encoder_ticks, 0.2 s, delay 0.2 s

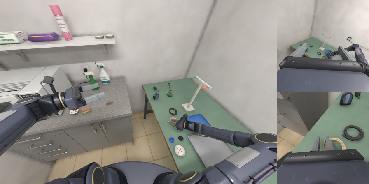R joints 60 61 34 99 38 21 45, 518 -266 850, 55 62 -56, 75 -66 0, 20. L joints 23 -20 -6 120 70 76 84, 360 207 1331, 60 -80 -7, -77 -60 23, 110. Torso joints 585. Base. Camera 55 5 1605, 74 5 -67, 7 -100 0
2736,2737,2429,3173,2484,2290,2556,20,2304,1821,1978,3416,2843,2908,3008,110,585,0,0,2048

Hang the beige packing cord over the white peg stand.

2711,2777,2420,3136,2480,2284,2553,20,2304,1821,1978,3416,2843,2908,3009,110,585,0,0,2048
